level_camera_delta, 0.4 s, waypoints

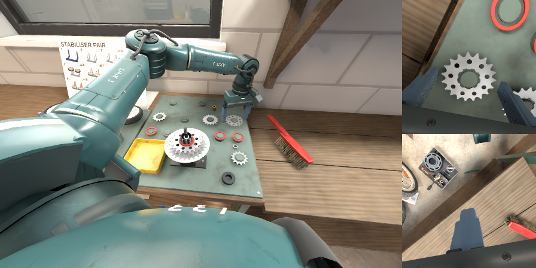R 405 197 49, 0 100 0, -84 0 55, 0. L 147 362 463, 0 100 0, -97 0 -23, 90. Base. Head 33 45. Camera 391, 0 71 71, 100 0 0

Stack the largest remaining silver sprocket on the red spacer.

R500500500 L500507501499500500500 B500500500 E499500
